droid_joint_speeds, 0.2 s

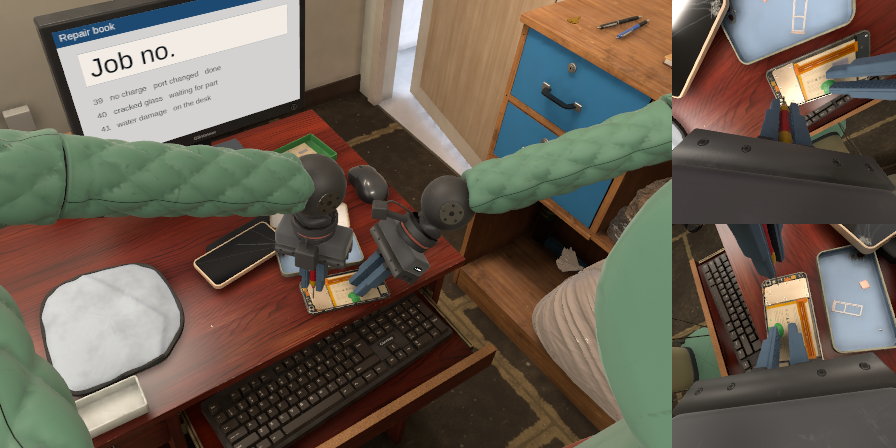R joints 79 64 -112 121 89 -26 -31, 608 -194 21, 15 66 -74, 97 -22 0, 13. L joints 93 14 -115 106 86 -66 -137, 629 -114 57, -1 0 -100, -76 -65 1, 13. Torso joints 663. Base. Camera 95 211 824, 58 -40 -71, -53 -85 4

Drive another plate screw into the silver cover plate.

[0.02, 0.01, 0.01, 0.02, 0.00, -0.02, 0.02, 0.88, 0.05, 0.00, -0.01, 0.03, 0.04, 0.01, 0.99, 1.00, -0.016, 0.000, 0.000, 0.00]
